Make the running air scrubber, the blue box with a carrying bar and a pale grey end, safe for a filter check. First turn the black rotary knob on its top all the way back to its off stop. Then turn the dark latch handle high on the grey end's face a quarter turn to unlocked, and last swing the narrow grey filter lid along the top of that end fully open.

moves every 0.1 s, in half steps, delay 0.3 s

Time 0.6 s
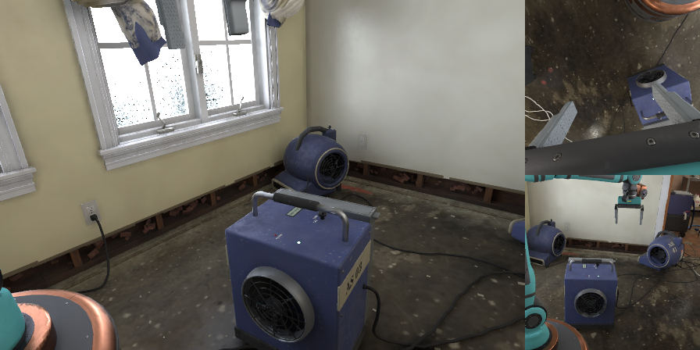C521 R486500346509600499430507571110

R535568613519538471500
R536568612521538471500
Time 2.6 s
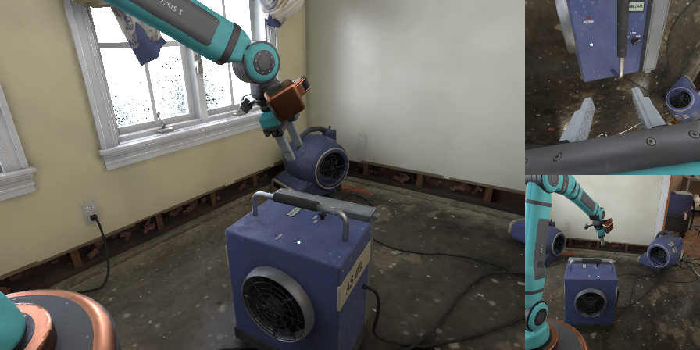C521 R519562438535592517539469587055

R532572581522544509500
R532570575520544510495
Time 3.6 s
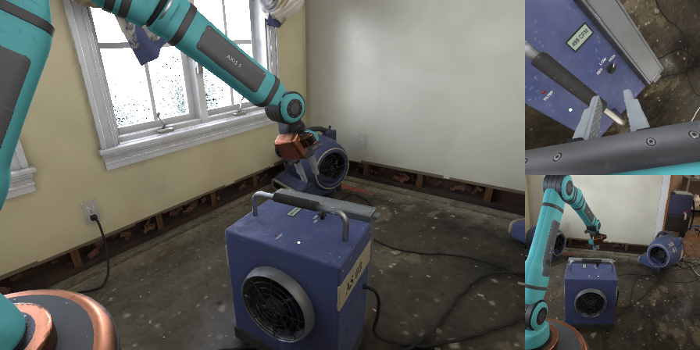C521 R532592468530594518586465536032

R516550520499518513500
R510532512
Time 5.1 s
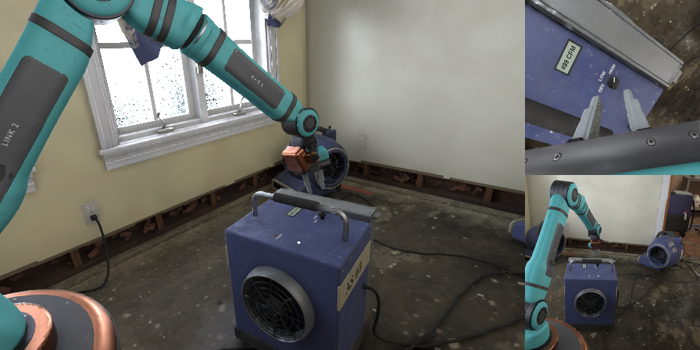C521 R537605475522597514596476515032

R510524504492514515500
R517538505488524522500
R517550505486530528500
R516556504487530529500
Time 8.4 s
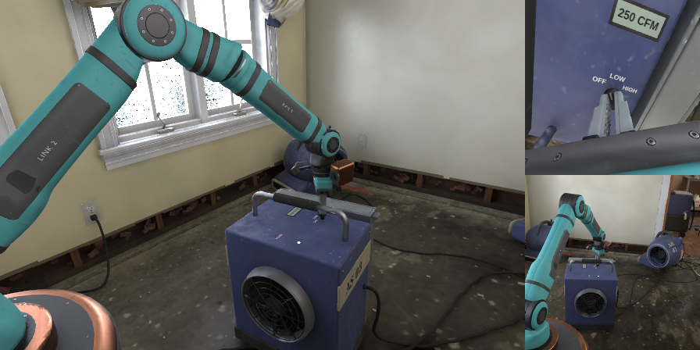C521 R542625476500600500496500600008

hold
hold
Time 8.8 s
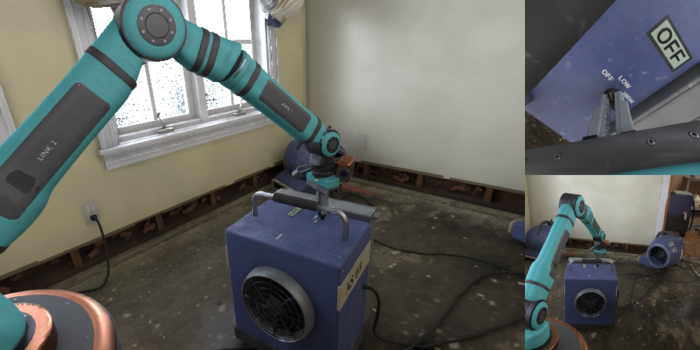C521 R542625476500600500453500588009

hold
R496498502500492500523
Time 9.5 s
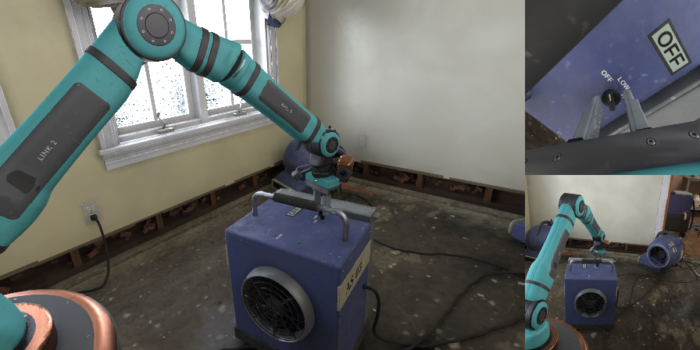C521 R541625477500600500450500587032

R501454501497522489500
R503446503494532486500
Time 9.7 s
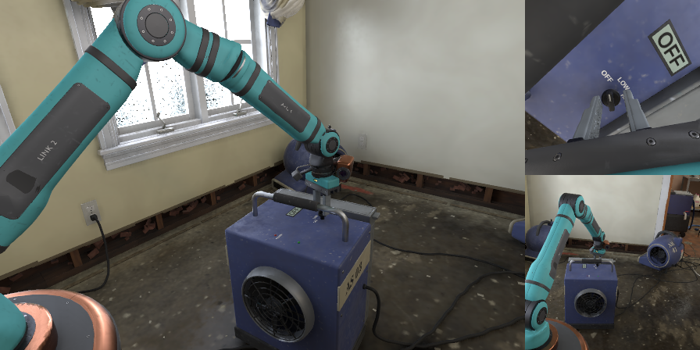C521 R541625476500600500450500586032

R507444507494538483500
R510450509492542482500
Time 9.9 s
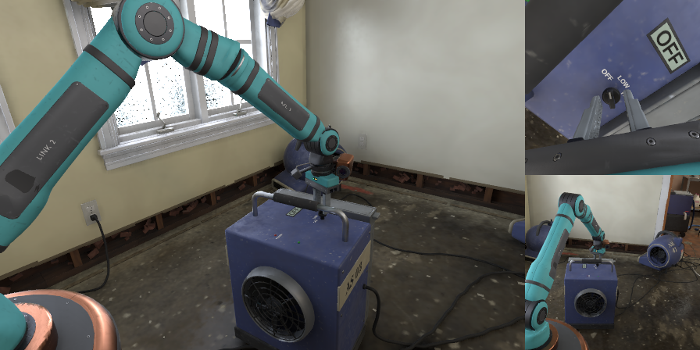C521 R542623476502600499453501588032

R515456516492544479500
R519460520492544479500
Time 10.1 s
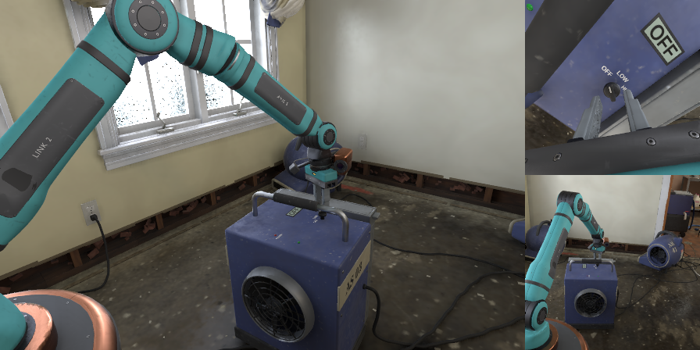C521 R542619477506600498461504592032

R525468526492544479493
R531476528492544479500
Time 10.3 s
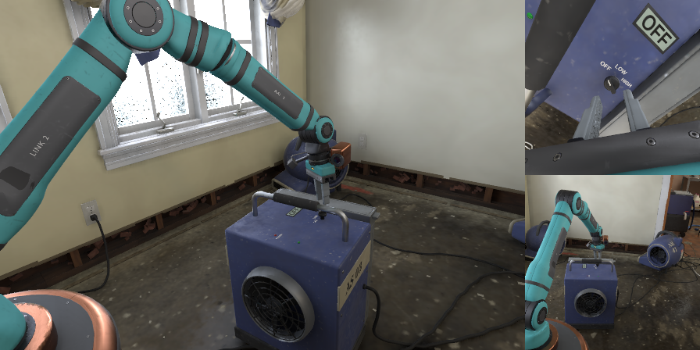C521 R543615477510599495473508596032

R536486535491544481493
R541494541491544481500
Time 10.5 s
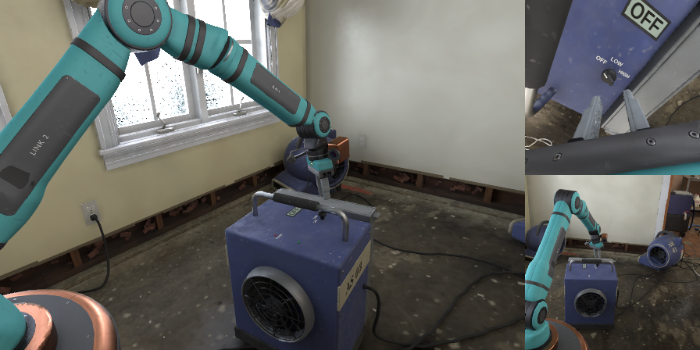C521 R545612479515598491485511598032

R546502545492544482494
R550508549493544480500
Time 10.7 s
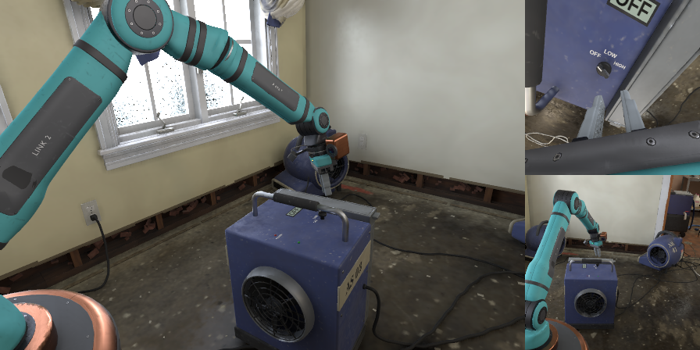C521 R548610482519597486498514599018

R550516552492542479496
R552524553492542479500
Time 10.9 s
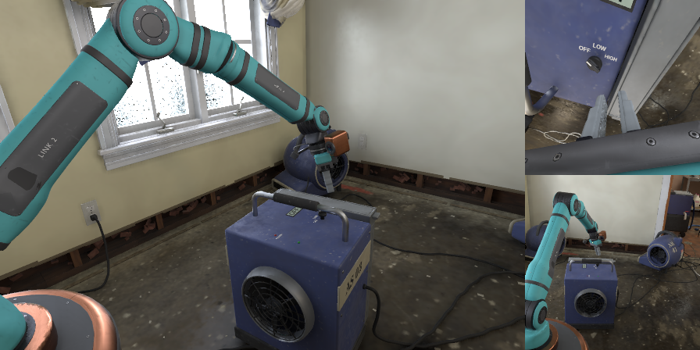C521 R551610485522596481512517598012

R552530553492544479494
R550536552492544479500
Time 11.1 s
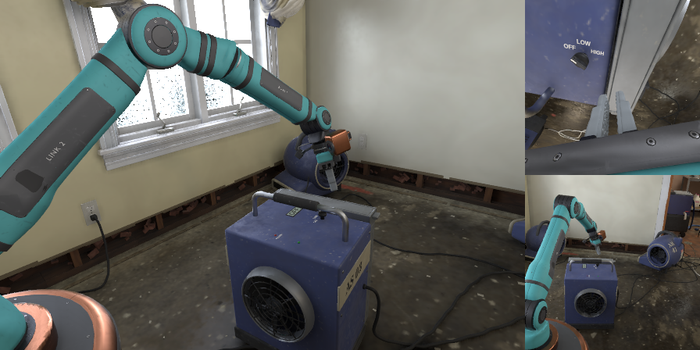C521 R555611489524594477525517595006

R545538546493542480500
R536538538494536483500
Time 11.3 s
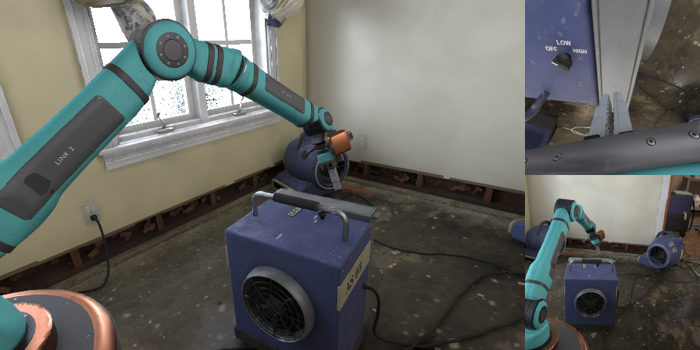C521 R559613493526592471537518591000

R525528526495528487500
R513516515497516492500
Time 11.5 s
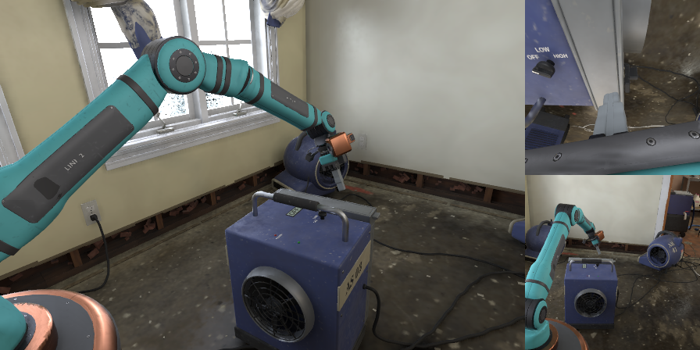C521 R564616498528590466549517585000

hold
hold
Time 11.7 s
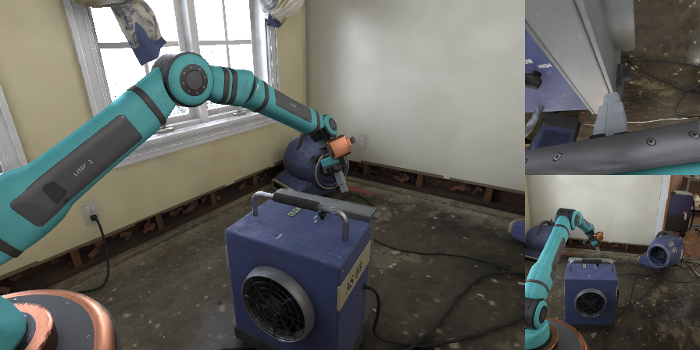C521 R567620501528588462558516580000

hold
R497518500
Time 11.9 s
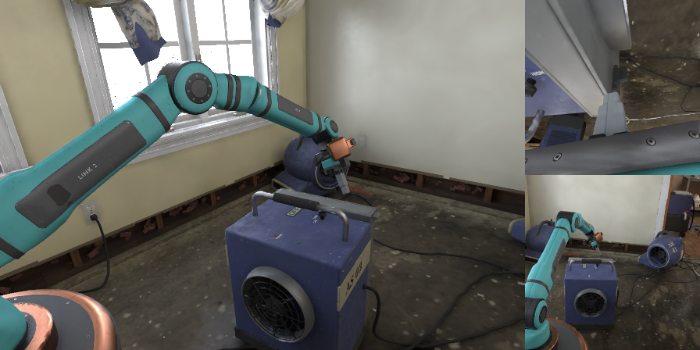C521 R568621502528587459562516577000

R497540497
R500558494
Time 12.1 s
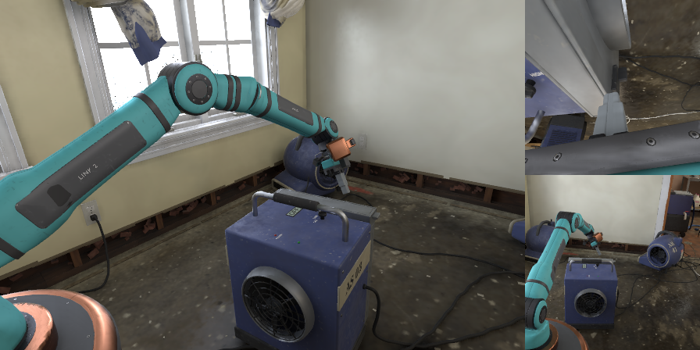C521 R568622502528587459563516576000

R507562490
R520548481
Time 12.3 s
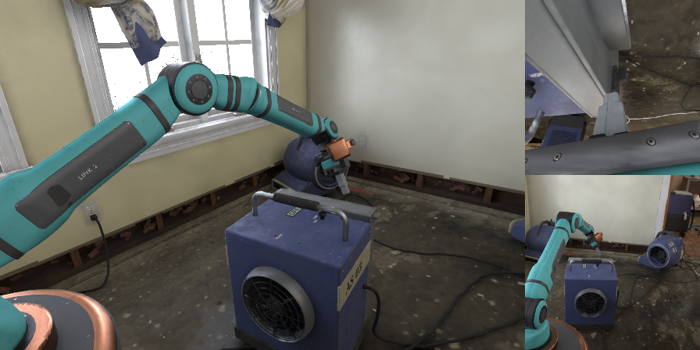C521 R568623502528587459563516576000

R534530472
R549512464
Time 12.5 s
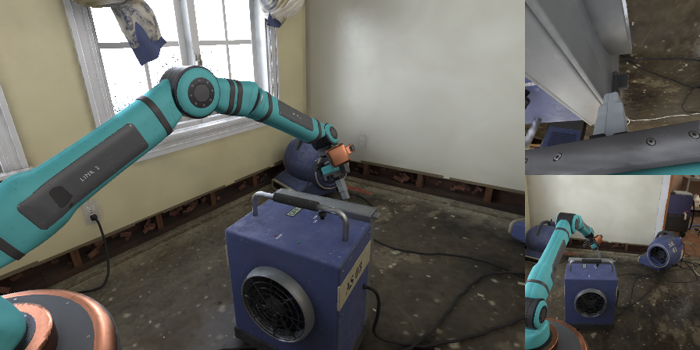C521 R568628502528587459562516576000

R555500461
R556506459
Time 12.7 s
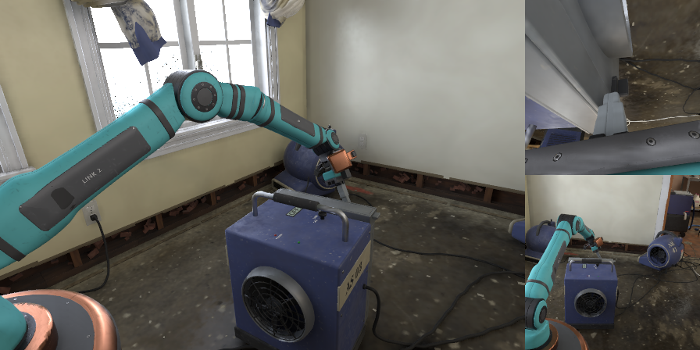C521 R570633500528587459562516576000

R554516462
R544526467
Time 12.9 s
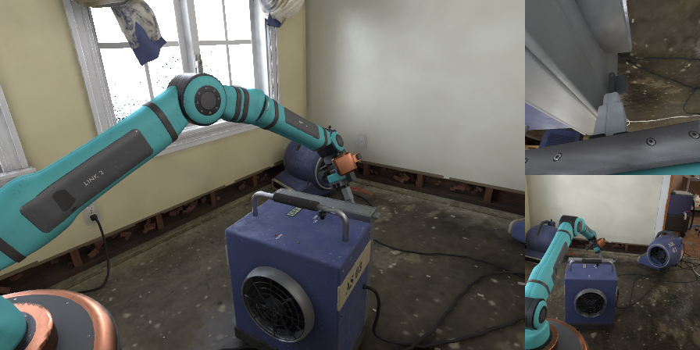C521 R574633497528587459563516576000

R534530474
R523528483
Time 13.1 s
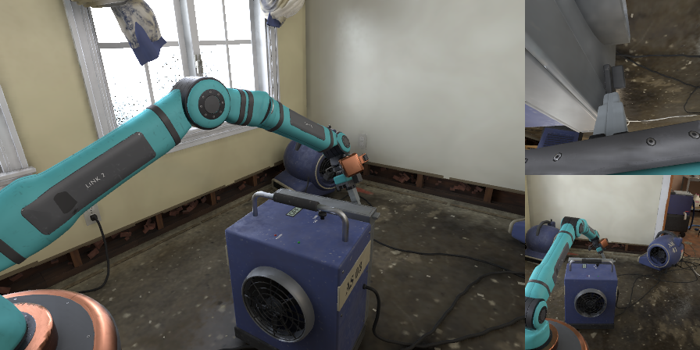C521 R578634494528587459562516576000

R516524488
hold
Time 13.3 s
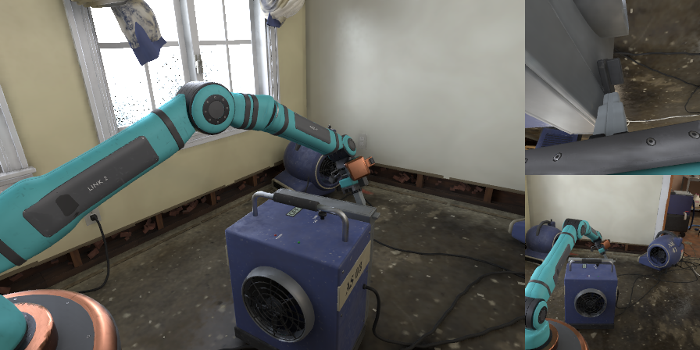C521 R582636491528587459562516576000

hold
R500502497
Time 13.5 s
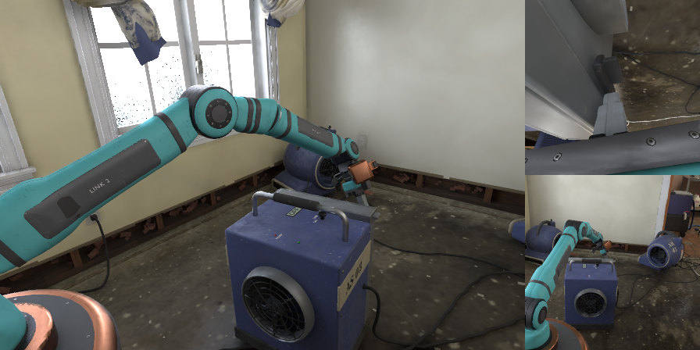C521 R584639490528587459562516577000

hold
hold
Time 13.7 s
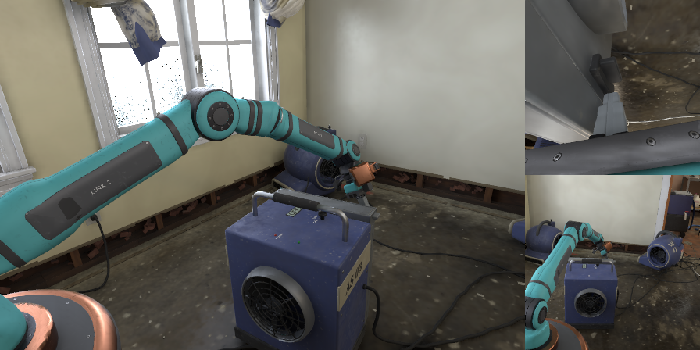C521 R585640490528587459562516577000

R501462501510500498500
R504424504518498498500
R506396503531494493500
R507394498538492491500
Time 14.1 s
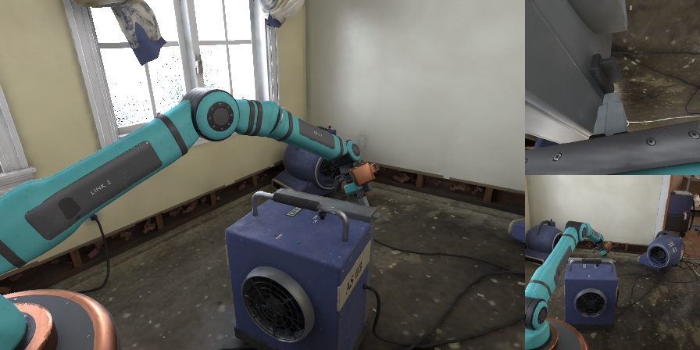C521 R585640490528587459562516577000

R504416487543490491500
R505434474548490492510
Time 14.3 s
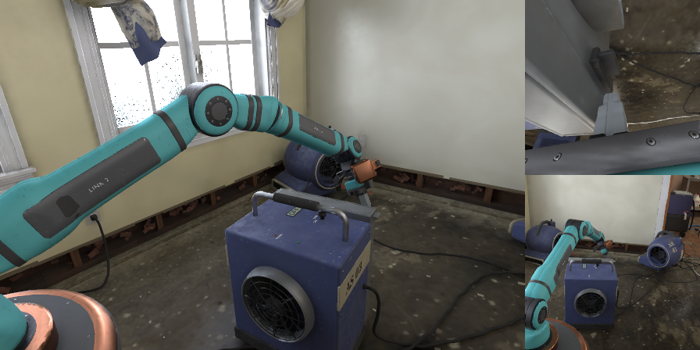C521 R586634490529589464562511577000

R501450457548490498500
R496466445545488504536
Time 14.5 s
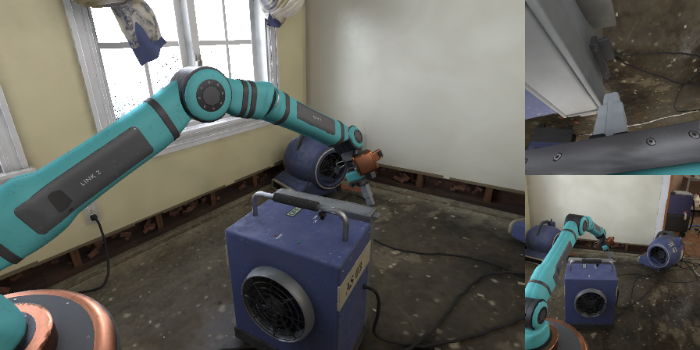C521 R586626490532591475560501580000

R491482432543488512500
R487498428542488519521
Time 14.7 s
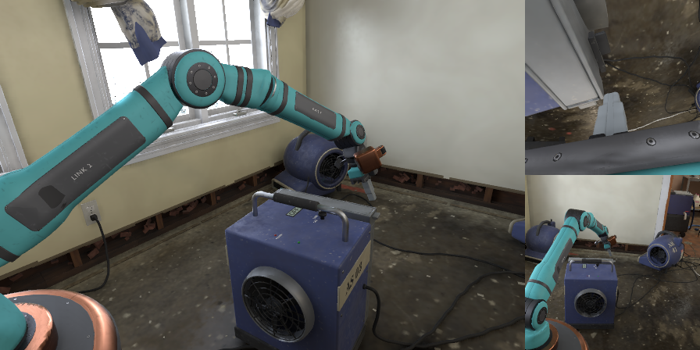C521 R587621488534593488558489581008

R483508433539488522500
R482516446536490520500
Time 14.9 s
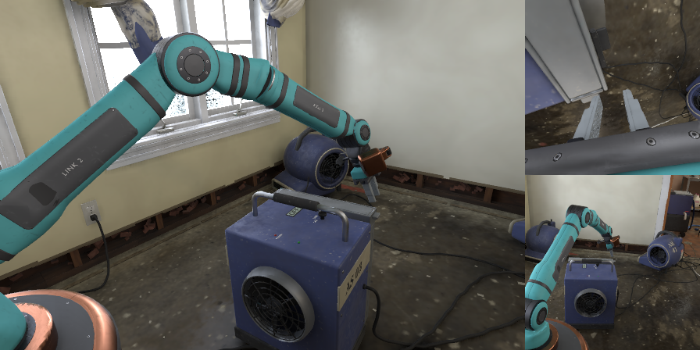C521 R586619483533594501556479581036

R486510465526494513500
hold
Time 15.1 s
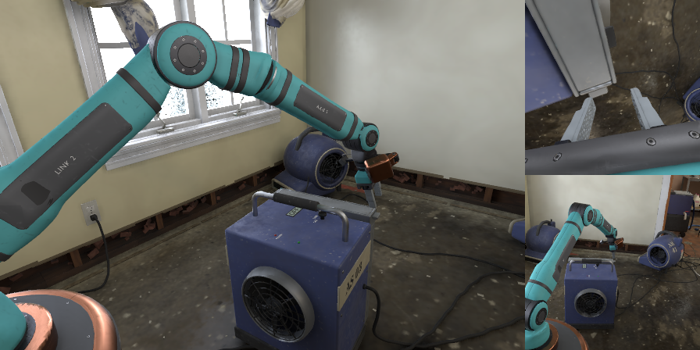C521 R585619477527595513554473580052

R495498493506498503500
R497498500
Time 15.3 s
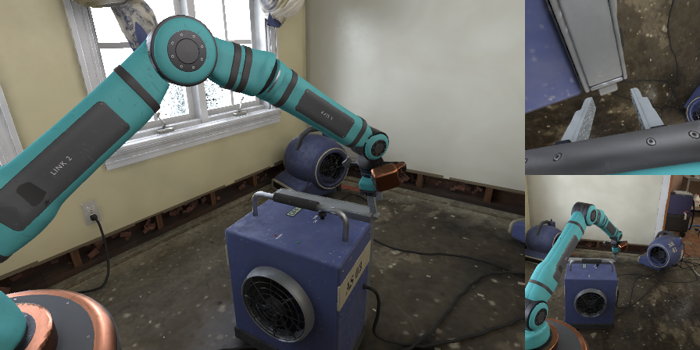C521 R584621473521595524553468578052

hold
hold
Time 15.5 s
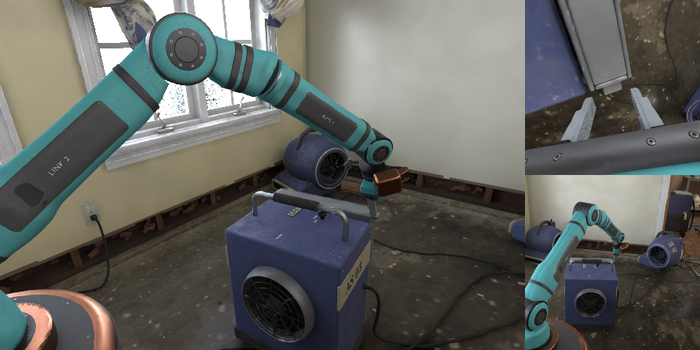C521 R584621472520594528554466577052

R502518504
R505536510
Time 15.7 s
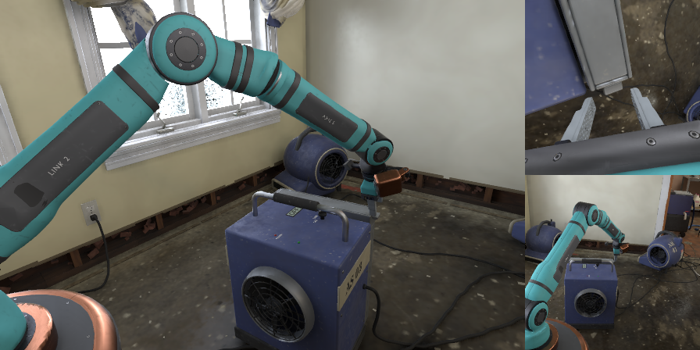C521 R584621471519594528553466577052

R509550514
R509548514
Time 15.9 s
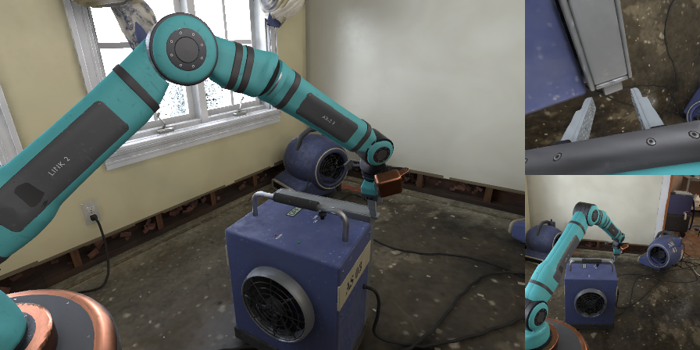C521 R584621472519594528553466578052

R508538512
R505530510
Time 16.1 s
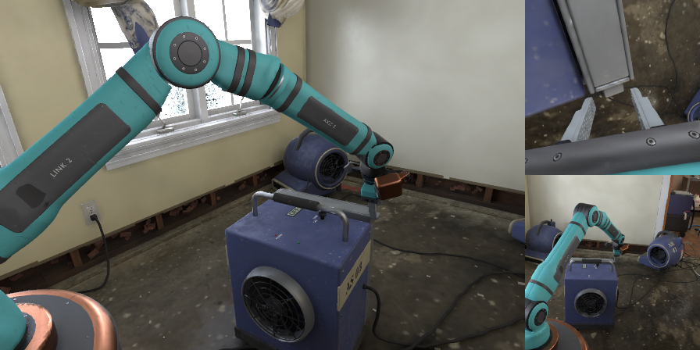C521 R584625472519594528553466578052

R503516508
R500508503
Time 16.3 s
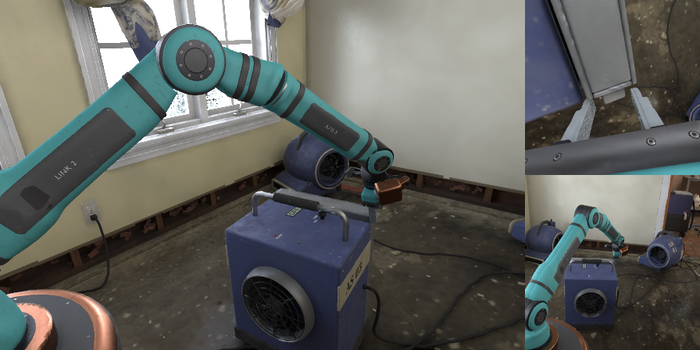C521 R585629473519594528553466578052

hold
R499500501500500500460
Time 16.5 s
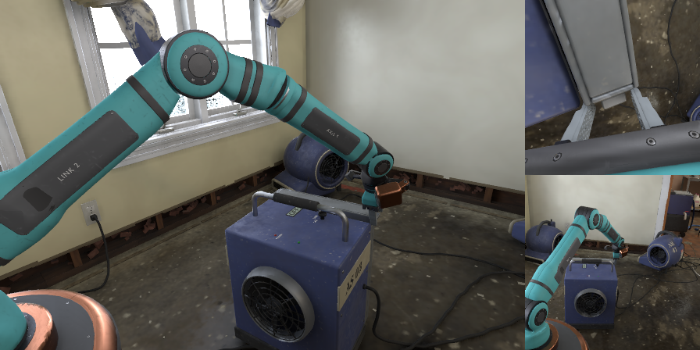C521 R586632474519594528553466578052

R499498501500500500460
R499496501500500500460
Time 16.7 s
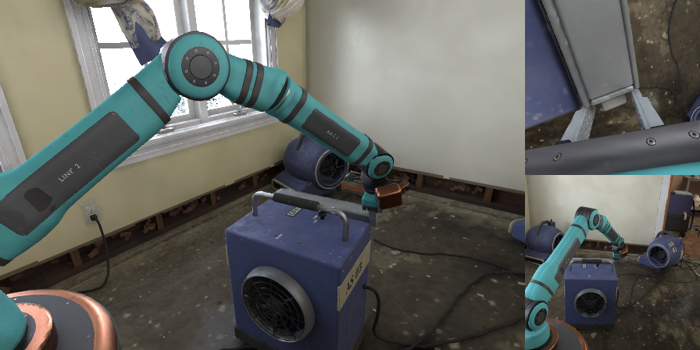C521 R586632474519594528553466578052

R496498499500500500490
R496498499500500500490
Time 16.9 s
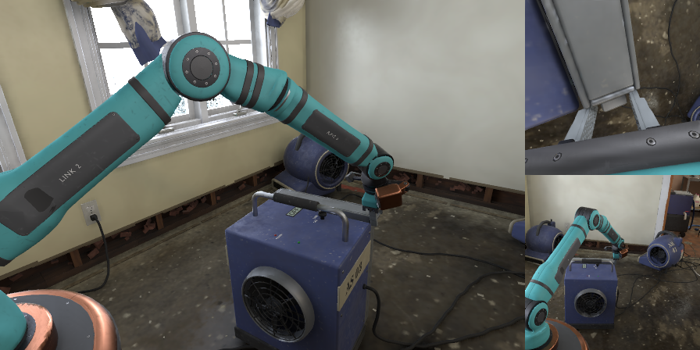C521 R586633475519594528553466578038

R496498499500500500490
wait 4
R493474499497500494500
R492446500492500488500
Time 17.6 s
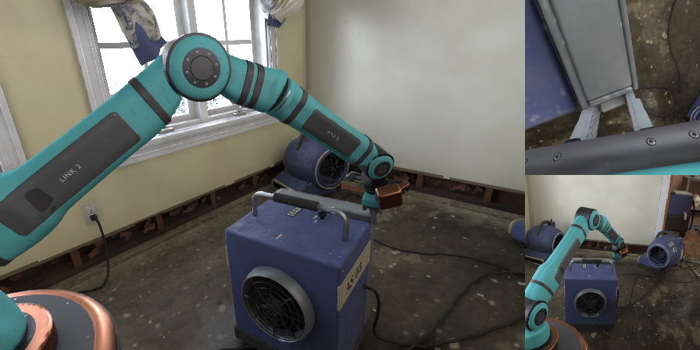C521 R586633475519594528553466577037

R486408503485500478500
R479382508482500473500
R471364514477500468500
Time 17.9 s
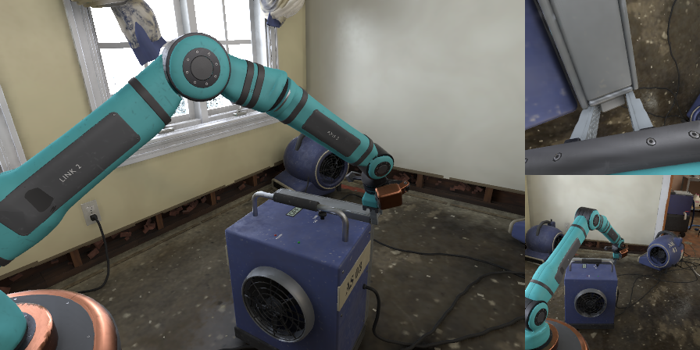C521 R586633475520594528553466578037

R463358520477500466500
R454356526477500466500
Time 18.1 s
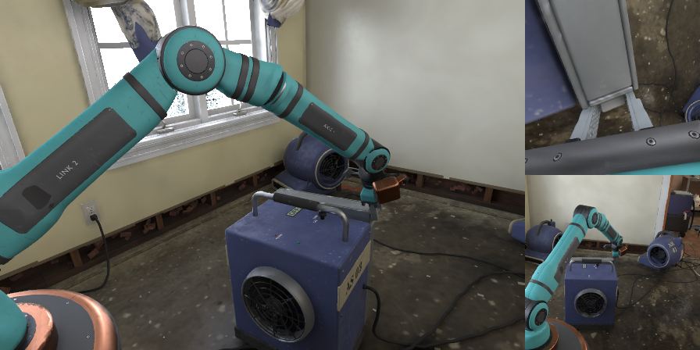C521 R586627475525594524552466579037

R446358532477500466500
R439360537479498467500
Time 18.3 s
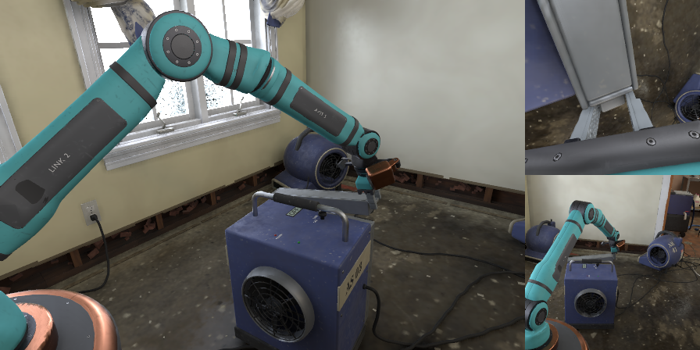C521 R584617476533593518549467581037

R432364541477498468500
R426370546477498468500
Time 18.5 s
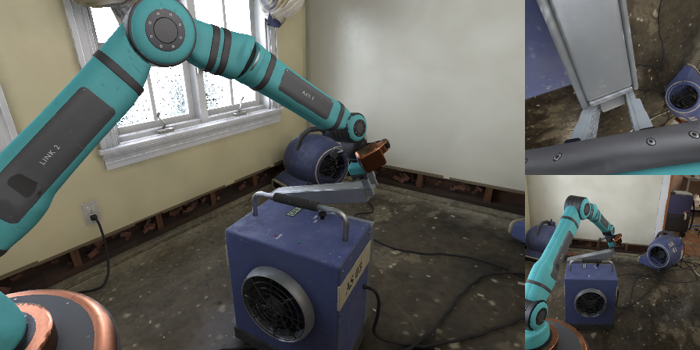C521 R582606478543590511545468583037

R422376550476500467500
R415382555476500467500
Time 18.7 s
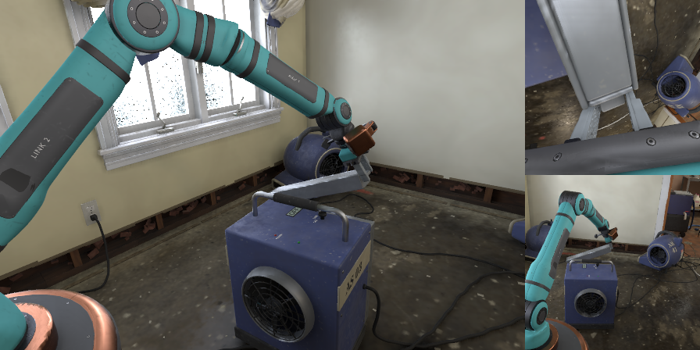C521 R578594481552585505542469585037

R409388558476500467500
R404396561476498467500
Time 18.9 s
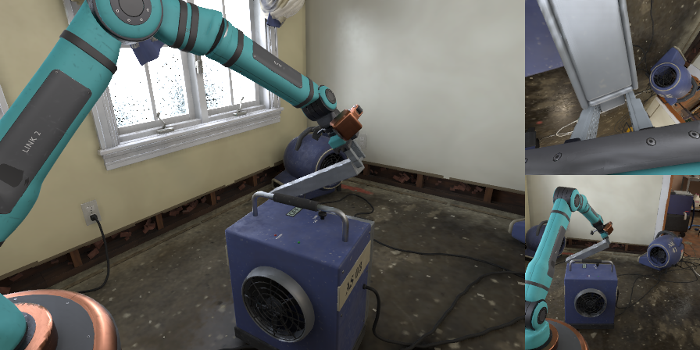C521 R573584484560580500539471587037

R400402565476498467500
R394410568476498467500
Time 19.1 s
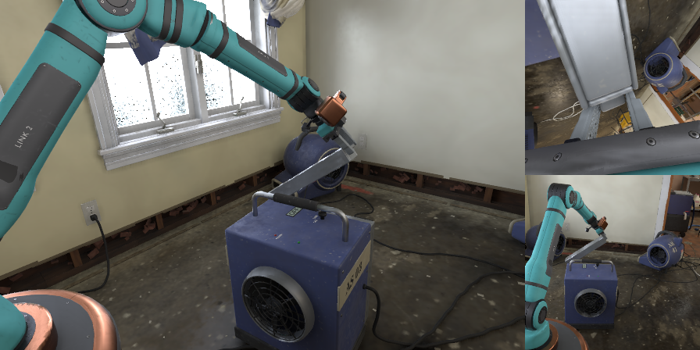C521 R566574488568573494536473589037

R391418571476498467500
R387428573476498467500
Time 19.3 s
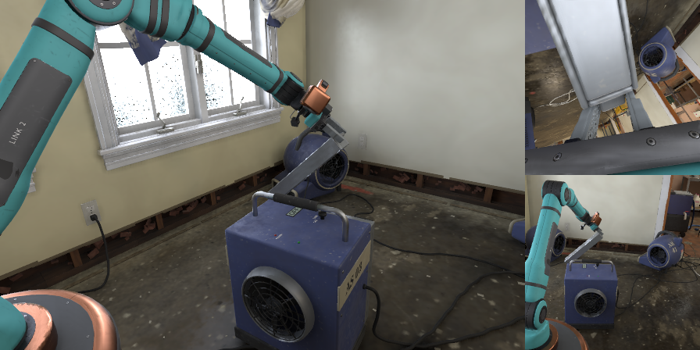C521 R559566493575565489534476591037

R384436576476498467500
R380444578476498467500
